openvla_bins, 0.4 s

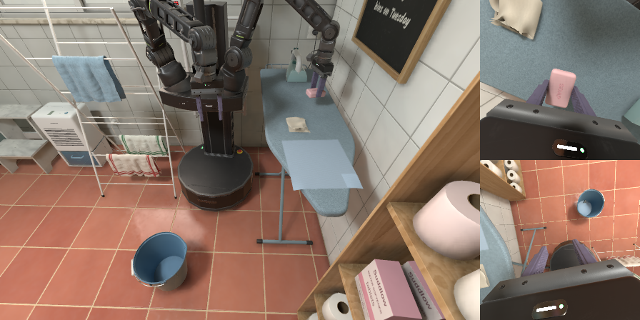R -110 -165 829, 2 78 62, -99 8 -7, 60. L 370 -334 1063, 1 72 70, -21 -68 70, 53. Camera 1467, -1 -71 -70

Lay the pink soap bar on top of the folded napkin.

128 128 128 128 128 128 138 85 171 85 128 138 138 114
